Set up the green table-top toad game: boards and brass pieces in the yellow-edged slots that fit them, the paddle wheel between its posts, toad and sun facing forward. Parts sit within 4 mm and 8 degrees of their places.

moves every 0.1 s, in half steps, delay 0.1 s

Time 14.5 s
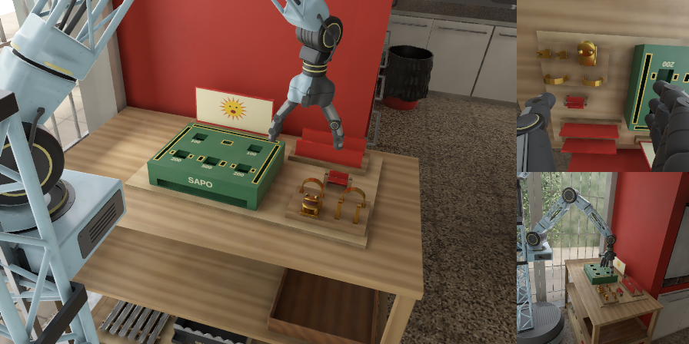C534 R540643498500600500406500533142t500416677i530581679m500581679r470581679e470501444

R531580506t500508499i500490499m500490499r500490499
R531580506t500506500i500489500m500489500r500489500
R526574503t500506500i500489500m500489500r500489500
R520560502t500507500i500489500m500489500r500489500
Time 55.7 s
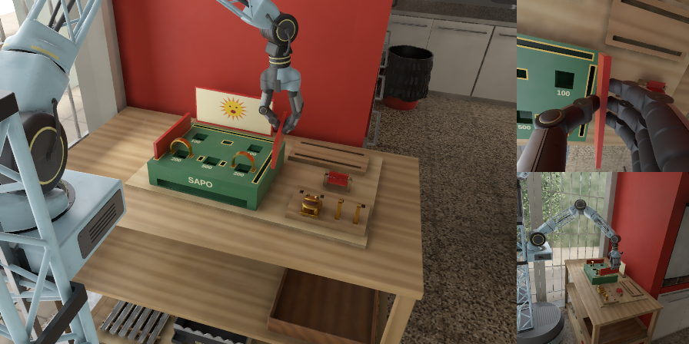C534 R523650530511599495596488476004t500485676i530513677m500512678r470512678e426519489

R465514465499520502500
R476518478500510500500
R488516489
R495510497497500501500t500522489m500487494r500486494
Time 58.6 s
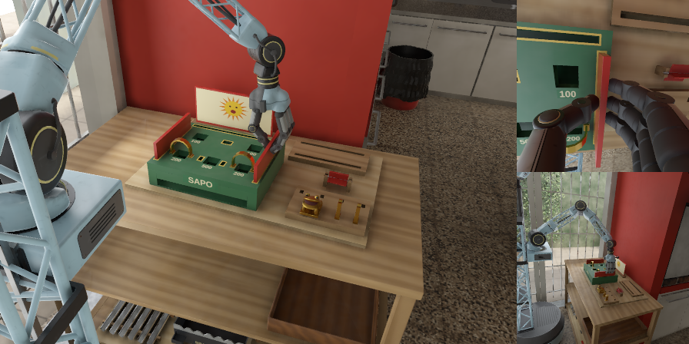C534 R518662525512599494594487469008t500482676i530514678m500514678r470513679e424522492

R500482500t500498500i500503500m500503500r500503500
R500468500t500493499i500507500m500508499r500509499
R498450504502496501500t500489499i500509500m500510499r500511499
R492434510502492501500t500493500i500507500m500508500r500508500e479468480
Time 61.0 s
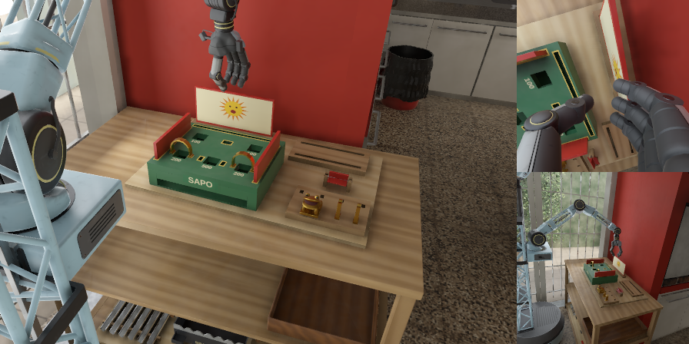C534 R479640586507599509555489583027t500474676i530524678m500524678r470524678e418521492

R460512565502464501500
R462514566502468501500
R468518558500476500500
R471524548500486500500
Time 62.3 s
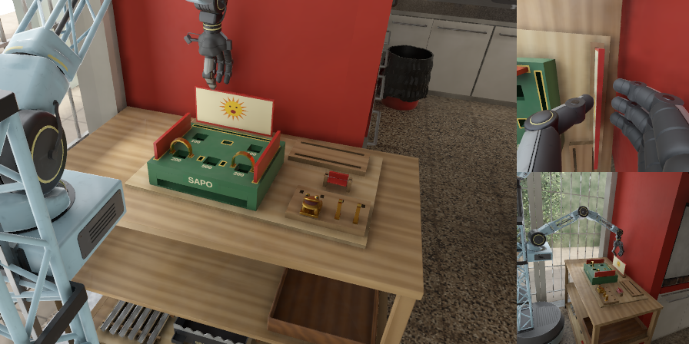C534 R469647604504599510532489594027t500474676i530524678m500524678r470524678e419534500

R496540498
R498544499
R498536499
R500524500
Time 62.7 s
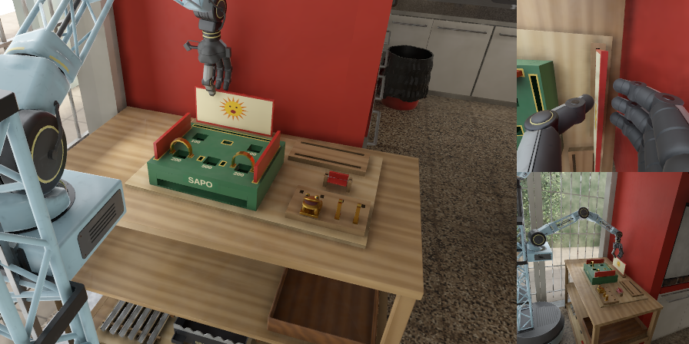C534 R468654603504599510532489594027t500474676i530524678m500524678r470524678e419536501

R500512500
R501506498
hold
hold
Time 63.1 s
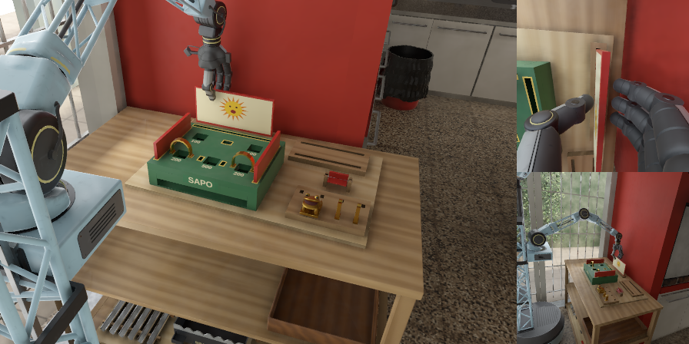C534 R468658603504599510532489594027t500474676i530524678m500524678r470524678e420538502

Rt500502500i500499500m500499500r500498500
Rt500505500i500496500m500495500r500495500
Rr500495500
Rt500505500i500496500m500495500r500495500
Rt500505500i500496500m500495500r500495500
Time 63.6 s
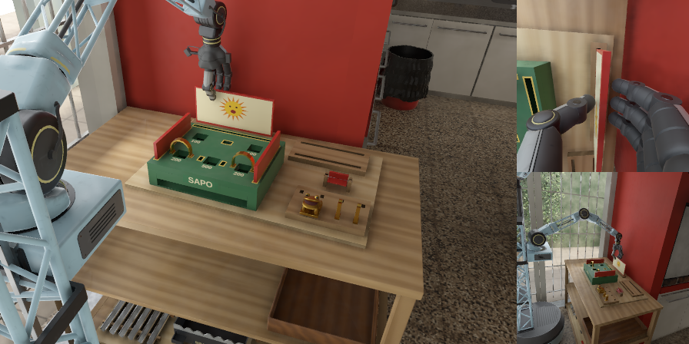C534 R468657603504599510532489594019t500477676i530521678m500520678r470520678e420538502

Rt500505500i500496500m500495500r500495500
Rt500505500i500496500m500495500r500495500
Rt500505500i500496500m500495500r500494500
Rt500505500i500496500m500495500r500494500
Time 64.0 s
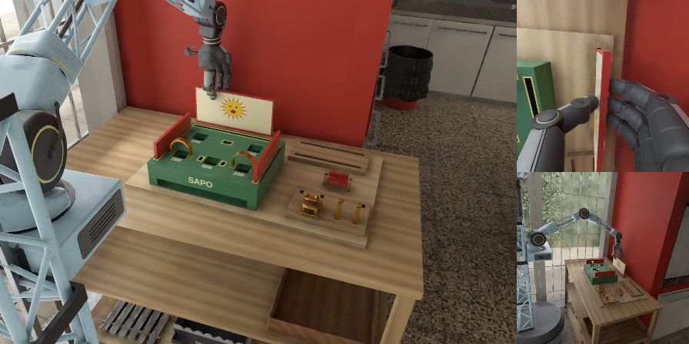C534 R468657603504599510532489594010t500482676i530517678m500515678r470515678e420538502

Rt500499500i500496500m500499500r500499499
Ri500496500r500500499
R500500500t500503499i500501500m500498499r500497499
Rt500513495i500496498m500493498r500492498
Rt500523490i500492496m500488496r500487496
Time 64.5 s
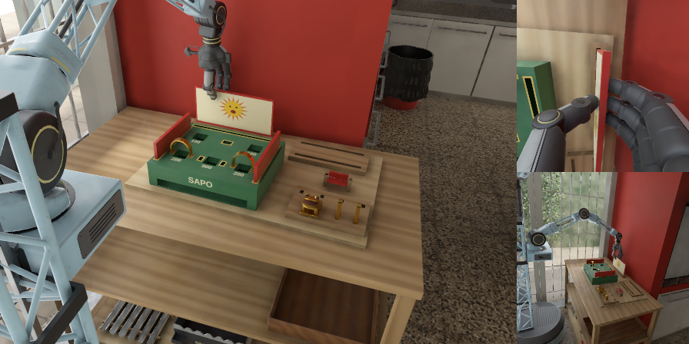C534 R468657603504599510532489594008t500482676i530514678m500513678r470513678e420538502

R500498500t500528485i500486494m500485493r500484493
R500488500t500527486r500484493
R500476500m500485493
R500462500i500488495m500485494
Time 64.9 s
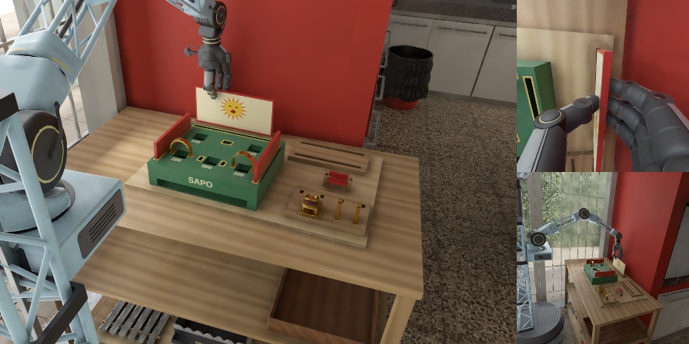C534 R468656603504599510532489594004t500485676i530513677m500512678r470512678e419537502

R499452497
R501440485e486464483
R502436467e482450474
R504438443497500496500e481432460
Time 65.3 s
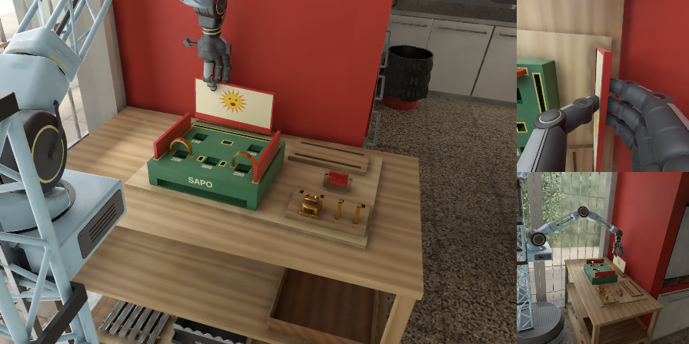C534 R468646601503599510532489594004t500485676i530513677m500512678r470512678e418529498

R507444421e480422448
R508452406497500496500
R506462401497500496500
R505472407496500495500
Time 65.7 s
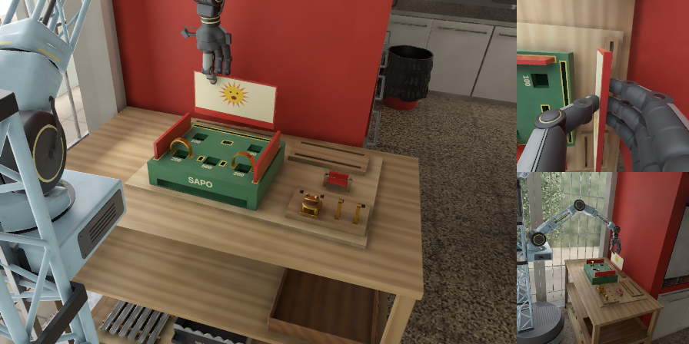C534 R470636585505599510532489594004t500485676i530513677m500512678r470512678e414513486

R506480414496500495500
R504490429
R504500443
R503508465
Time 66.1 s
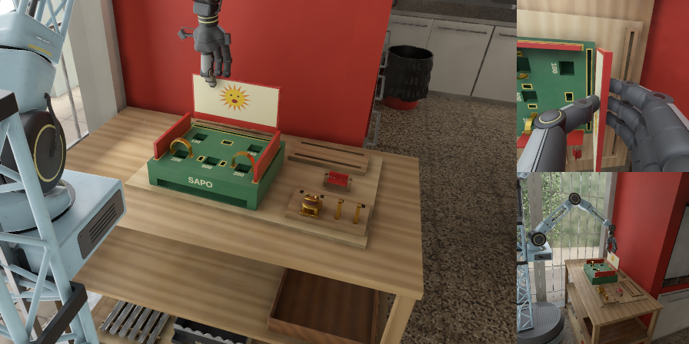C534 R471632569507599509532489594004t500485676i530513677m500512678r470512678e413503477

R503510486
R500508496t500526487r500483493
hold
R500498500499500497500
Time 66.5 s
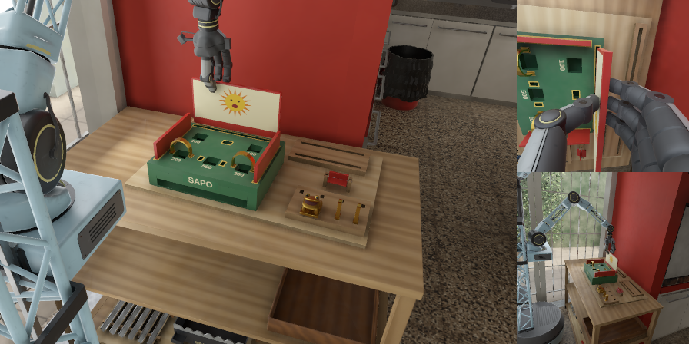C534 R471635566507599509532490594004t500485676i530513677m500512678r470511679e413503477

hold
hold
R498504499499498497500
R496510498498498495500
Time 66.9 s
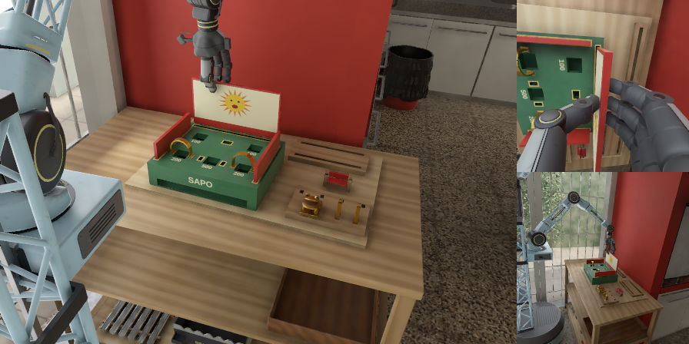C534 R471635566508599509532489594004t500485676i530513677m500512678r470511679e413503477

R496512500
R495510502500500496500
R497510501500500496500
R496510500i500489496r500483492
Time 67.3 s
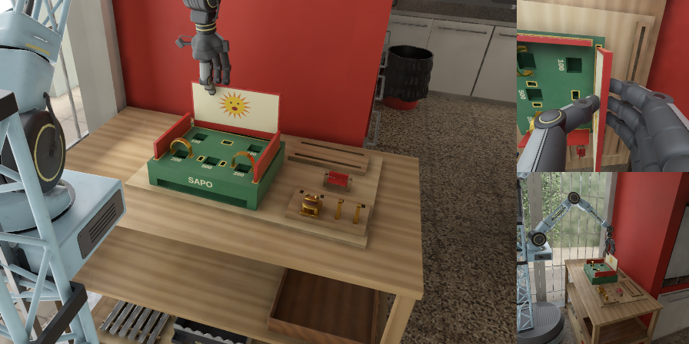C534 R470637566510599508531489595004t500485676i530513677m500512678r470511679e411504478

R495508502
R497508501
R500510500500500500500
R504512497501500503500
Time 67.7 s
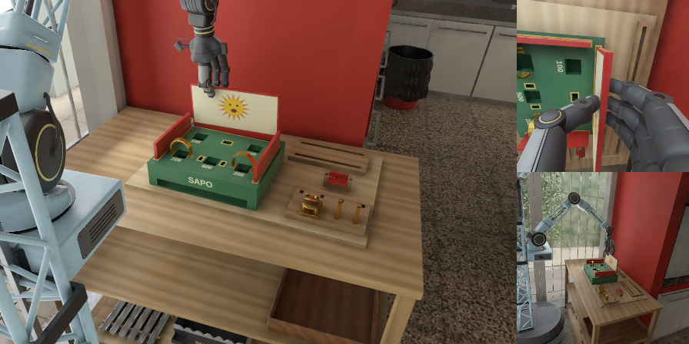C534 R470639566511599508530489595004t500485676i530513677m500512678r470511679e411505479

R506514497501500503500
R509516496503500504500
R506512497501500503500
hold
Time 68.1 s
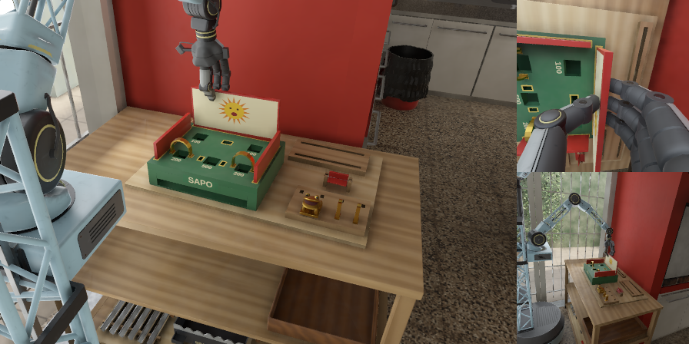C534 R471642566508599510531488594004t500485675i530513677m500512678r470511679e414506479

Rr500482491
hold
R503504499500500500500t500519491i500491497m500489495r500486494
Rt500507497i500497499m500496498r500495498
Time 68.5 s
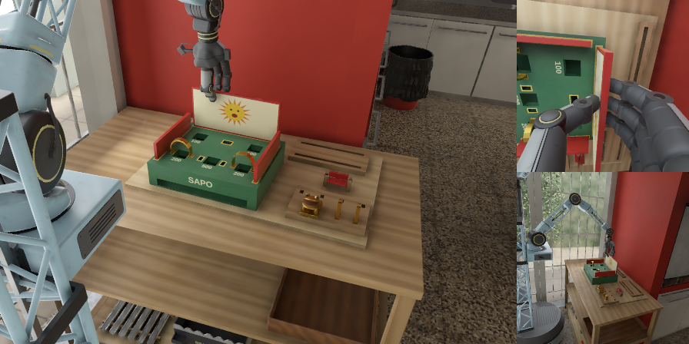C534 R471642566507599509531489595004t500485676i530513677m500512678r470511679e414506479

Rt500499500i500501500m500501500r500501500
R498504499
R501504498t500499500i500501500m500501500r500501500
Ri500501500m500501500r500501500
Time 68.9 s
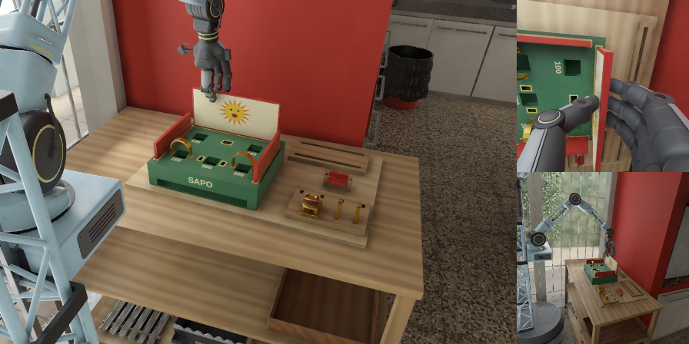C534 R471643566507599509531489595007t500483676i530514678m500514678r470513679e415506479

R499502502t500497500i500503500m500503500r500503500
R497500501t500493500i500507500m500508500r500509499
Rt500491500i500508500r500509499
Rt500495500i500505500
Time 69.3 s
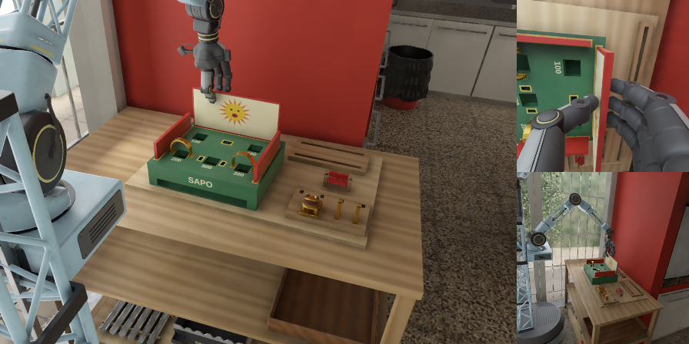C534 R471643566507599509531489594016t500479676i530519678m500518678r470518678e414506480

Rr500503500
hold
R500498500
R500488500
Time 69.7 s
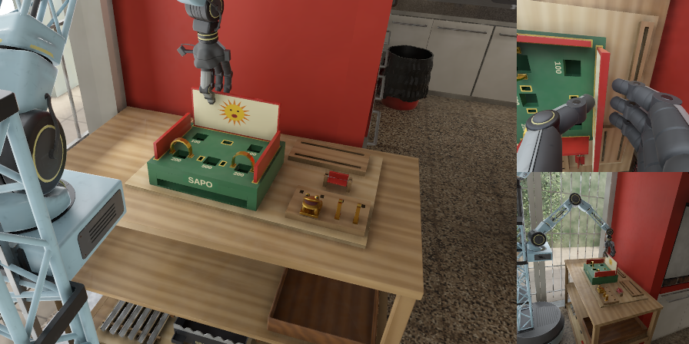C534 R471643566507599509531489594023t500475676i530522678m500522678r470522678e414506480

R500478500
R500464500
R501458498
R500458500e489486487
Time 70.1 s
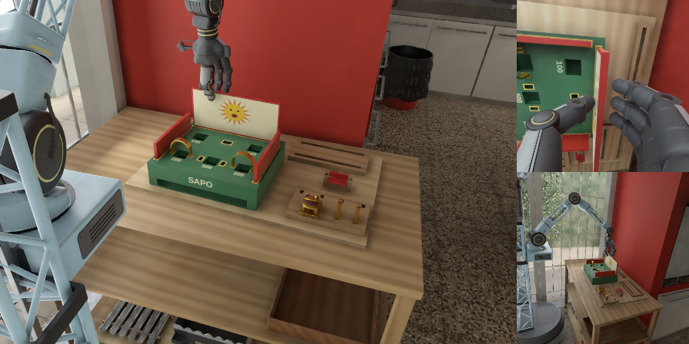C534 R471639566507599509531489594023t500475676i530522678m500522678r470522678e414504478

R500466500
R500480500
hold
hold
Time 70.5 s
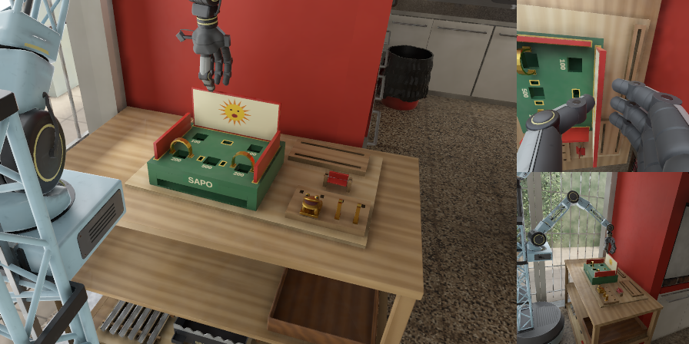C534 R471632565508599509531489594023t500475676i530522678m500522678r470522678e412502475

hold
hold
hold
hold
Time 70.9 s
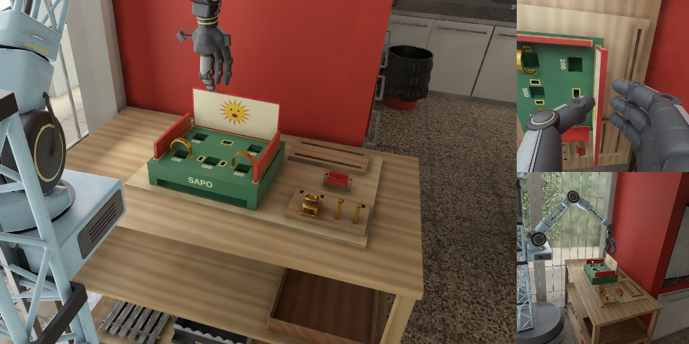C534 R471632565508599509531489594023t500475676i530522678m500522678r470522678e413502475

hold
hold
Rt500495502i500509503m500506502r500508503
Rt500480506i500530507m500524506r500536506
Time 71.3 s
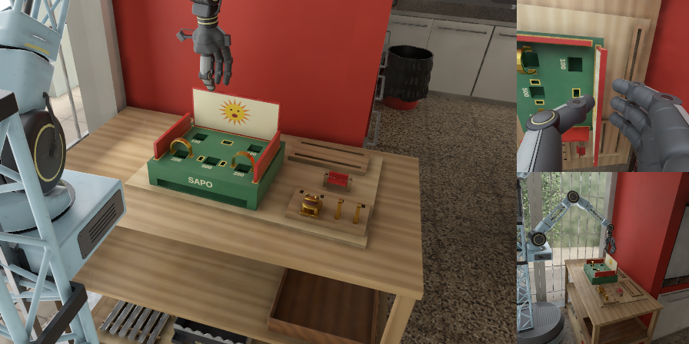C534 R471632565508599509531489594023t500475676i530522678m500522678r470522678e413502475

Rt500455506i500575496m500545504r500572497
Rt500439499i500585483m500553499r500581485
Ri500562480m500548494r500561480
Ri500529485
